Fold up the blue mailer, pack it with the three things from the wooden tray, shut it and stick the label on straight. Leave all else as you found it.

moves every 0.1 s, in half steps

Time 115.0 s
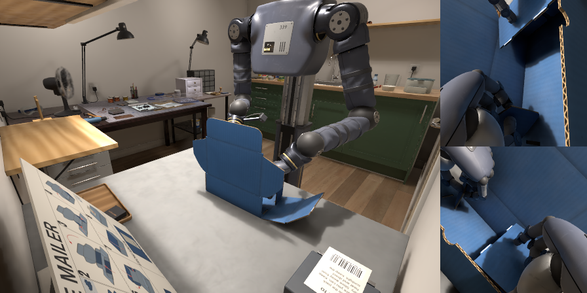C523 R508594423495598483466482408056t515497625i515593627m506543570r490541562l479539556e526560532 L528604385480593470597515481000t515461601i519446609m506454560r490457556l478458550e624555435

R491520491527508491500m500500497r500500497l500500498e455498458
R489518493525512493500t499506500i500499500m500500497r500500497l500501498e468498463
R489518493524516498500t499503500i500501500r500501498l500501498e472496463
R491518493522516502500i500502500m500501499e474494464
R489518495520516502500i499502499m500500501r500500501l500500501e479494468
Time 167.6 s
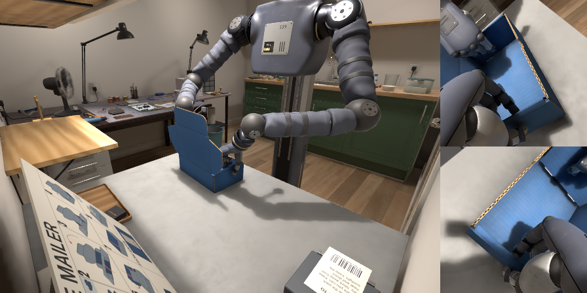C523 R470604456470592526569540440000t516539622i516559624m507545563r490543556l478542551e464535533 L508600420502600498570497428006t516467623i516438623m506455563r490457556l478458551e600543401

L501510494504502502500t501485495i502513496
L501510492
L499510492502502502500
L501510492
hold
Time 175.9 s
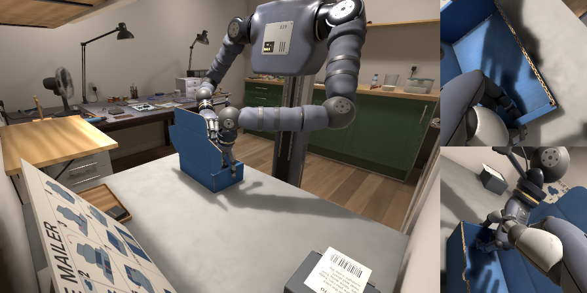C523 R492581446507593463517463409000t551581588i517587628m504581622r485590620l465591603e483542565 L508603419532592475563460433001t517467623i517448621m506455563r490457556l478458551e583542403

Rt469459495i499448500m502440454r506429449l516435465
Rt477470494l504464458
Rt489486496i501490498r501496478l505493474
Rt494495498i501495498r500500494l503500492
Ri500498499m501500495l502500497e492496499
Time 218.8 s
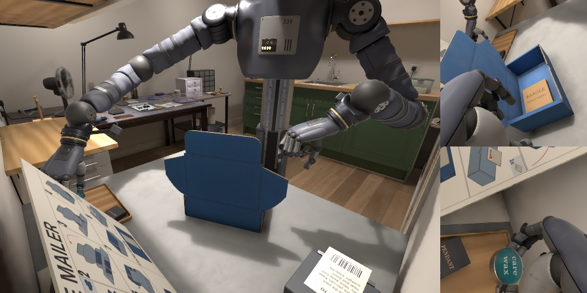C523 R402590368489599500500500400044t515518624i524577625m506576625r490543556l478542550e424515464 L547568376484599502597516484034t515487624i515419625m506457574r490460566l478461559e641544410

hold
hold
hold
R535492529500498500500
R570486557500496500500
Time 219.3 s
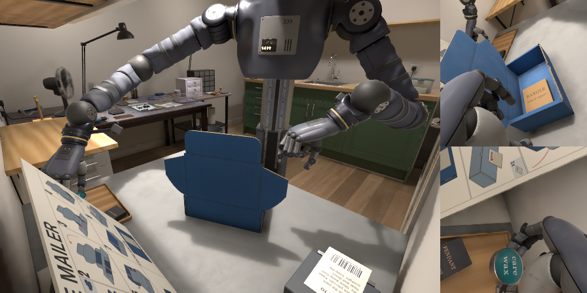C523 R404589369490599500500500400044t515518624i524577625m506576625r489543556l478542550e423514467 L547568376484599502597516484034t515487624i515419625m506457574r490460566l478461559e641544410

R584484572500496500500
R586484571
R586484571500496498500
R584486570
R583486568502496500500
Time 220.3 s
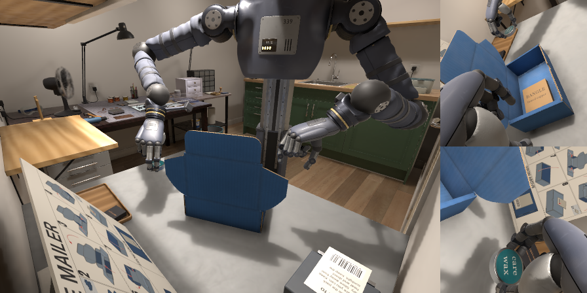C523 R450582402490599499506500400044t515518624i524577625m506576625r489543556l478542550e420504494 L547568376484599502597516484034t515487624i515419625m506457574r490460566l478461559e641544410

R597502488e521566474
R600504474
R601504463
R600506459
R600508457
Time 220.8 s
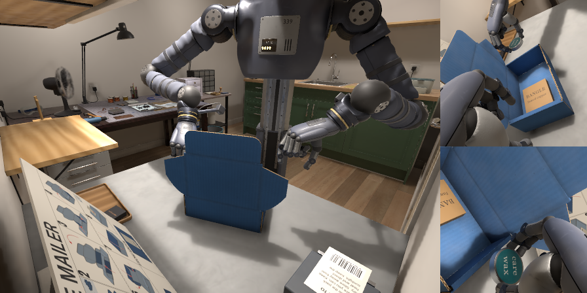C523 R477583395490599499506500400044t515518624i524577625m506576625r489543556l478542550e430526483 L547568376484599502597516484034t515487624i515419625m506457574r490460566l478461559e641544410

R594512460
R567530471
R538552482e534534478
R513568491
R501572494
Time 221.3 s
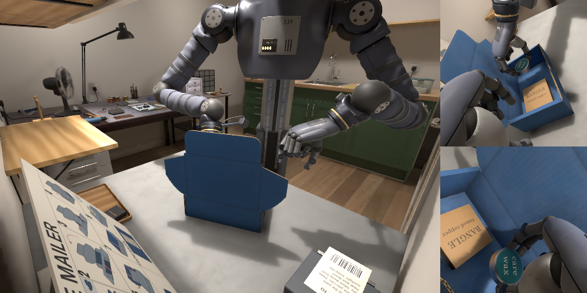C523 R492593388490599500506500400044t515518624i524577625m506576625r489543556l478542550e442540474 L547568376484599502597516484034t515487624i515419625m506457574r490460566l478461559e641544410

R498568498
R500558498
R500546498
R500534500t501517497i500492499m500492498
R500518502t500506500i500497500m500497500
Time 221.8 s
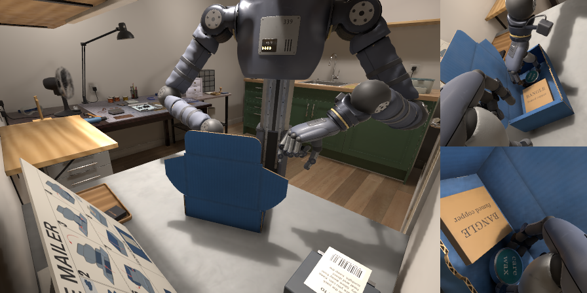C523 R492608388490599499506500400044t515517624i524577625m506576625r489543556l478542550e447543475 L547568376484599502597516484034t515487624i515419625m506457574r490460566l478461559e641544410

Rt500499500i500501500m500501500
Rt500498500i500503500m500502500
Rt500497500i500504500m500503500
Rt500497500i500505500m500504500
Rt500492500i500510500m500508500r500498504l500499504
Rt500494500i500512500l500499503
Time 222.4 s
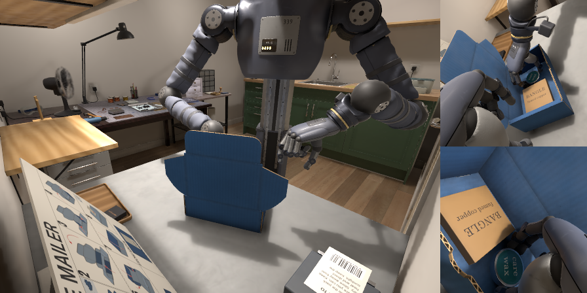C523 R493608388490599499506500400055t515511625i524581625m506582625r490543557l478541551e447543475 L547568376484599502597516484034t515487624i515419625m506457574r490460566l478461559e641544410

Ri500510500r500498507l501498505
Ri500507500r500500504l501499502
Rr500500504l500500502
Ri500502500l500500502
Rt500501500i500499500m500499500r500499503l501499504
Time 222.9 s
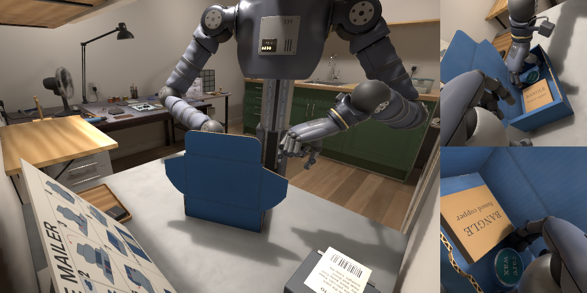C523 R492608388490599499506500400067t515507625i524592625m506586625r490541564l478540556e447543475 L547568376484599502597516484034t515487624i515419625m506457574r490460566l478461559e641544410

Rt501509500i500495501m500496500r500499501l501499502
Rt501518499i499490501m500492499r500500497l501500498
Rt501522497i499487500m500490498r500500497
Rt501510498m500496499r500500497
Rt499485500i501501499m500506500r500500502l500500502
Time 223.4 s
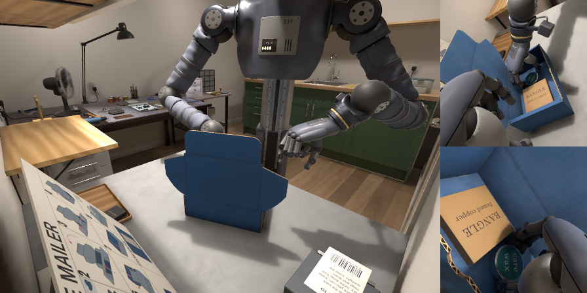C523 R492608388490599499506499400046t516521624i523583626m506581625r490540562l479539556e447543475 L547568376484599502597516484034t515487624i515419625m506457574r490460566l478461559e641544410

Rt499482501m500507501l500500502
Rt499483500i501504500m500507501
Rt500496500m500502500r500500502l500500502
R500500498t500502500m500499500
R500496498t500504500
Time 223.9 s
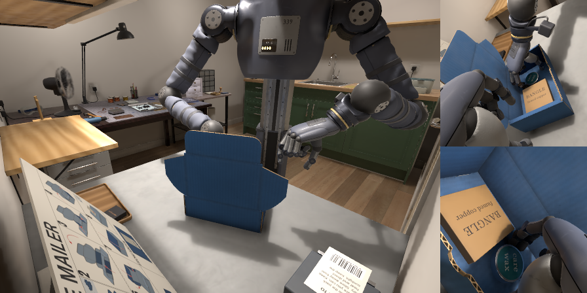C523 R492608388490599499506500400066t515505624i524585625m506587625r490540566l478539559e447543475 L547568376484599502597516484034t515487624i515419625m506457574r490460566l478461559e641544410

R500470500i500502500
R500430502
R499404506i500499500e469474491
R495400509
R477418514500502500500t500492500i500508500m500508500
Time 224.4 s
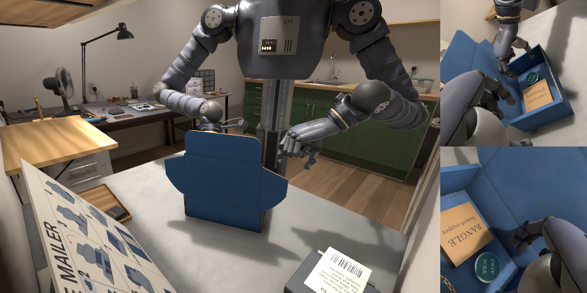C523 R492590389490599499506499400064t515508624i524586625m506586625r490540566l478539559e441539474 L547568376484599502597516484034t515487624i515419625m506457574r490460566l478461559e641545410

R448448525500506498500t500483500i500517500m500517500
R423474536502510498500t500484499i499513500m500516500
R408488542500512496500i500507499
R402492542500512496500
R402494544500512498500
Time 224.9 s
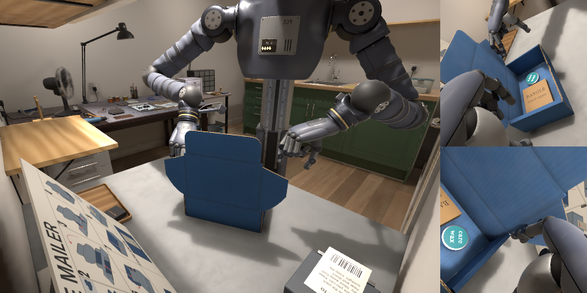C523 R471582398492600499497499400096t515490623i524600626m506604626r490540566l478539559e428522487 L547568376484599502597516484034t515487624i515419625m506457574r490460566l478461559e641545410

R403496538500514498500
R405498530500514496500
R405500516500516496500
R405504500497520494500
R408510483497522494500i500503499e490472497
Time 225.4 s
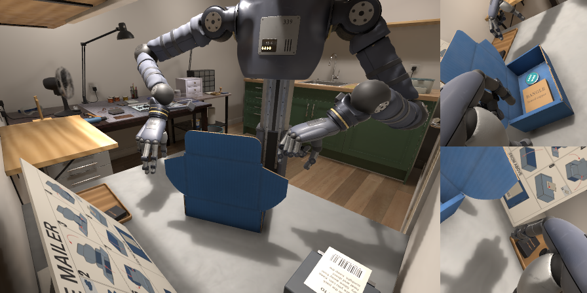C523 R446582404496600499483499402096t515490623i524601626m506604626r490540566l478539559e421503496 L547568376484599502597516484034t515487624i515419625m506457574r490460566l478461559e641545410

R408512467499526494500e496500484
R411514453499528494500
R414518445497528494500
R411518441497528494500
R411518441497530492500
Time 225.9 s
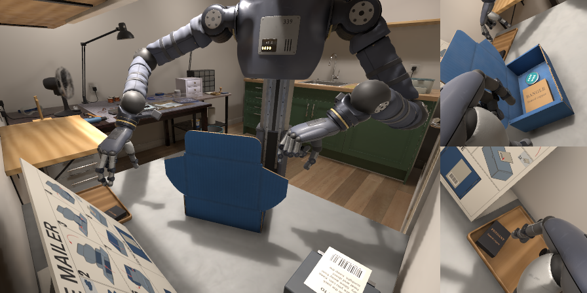C523 R422586391502600498459499409096t515490623i524601626m506604625r490540566l478539559e421509489 L547568376484599502597516484034t515487624i515419625m506457574r490460566l478461559e641544410

R426520443497528494500
R446524445498522496500
R477530450498514498500
R509536453
R532540456500502502500
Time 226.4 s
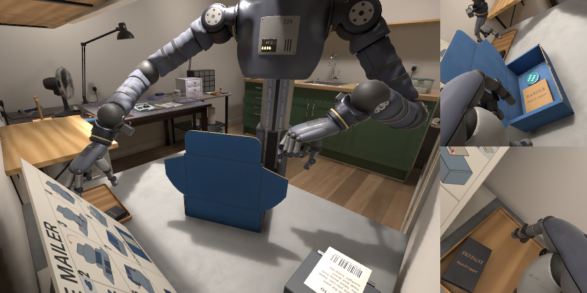C523 R411594377506600496444500417096t515490623i524601626m506604625r490540566l478539559e426521476 L547568376484599502597516484034t515487624i515419625m506457574r490460566l478461559e641544410

R538540458
R531530467
R514514484
hold
R500500502
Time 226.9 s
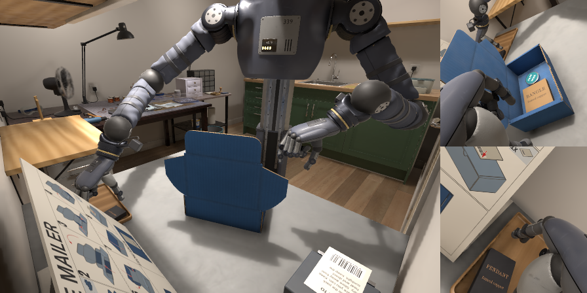C523 R417600370506600496443500418096t515490623i524602626m506604625r490540566l478539559e431528469 L547568376484599502597516484034t515487624i515419625m506457574r490460566l478461559e641544410

hold
R500506500
R500520498
R500530500
R500532500
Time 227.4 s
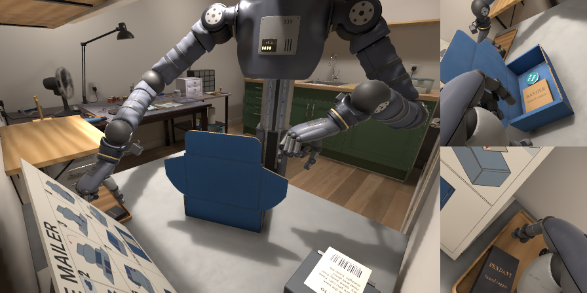C523 R417604370506600496443500418096t515490623i524602626m506604625r490540566l478539559e432529468 L547568376484599502597516484034t515487624i515419625m506457574r490460566l478461559e641544410

R500526500
hold
hold
hold
Rt500512501i500494500m500492500
Rt500516501i500491500m500489500
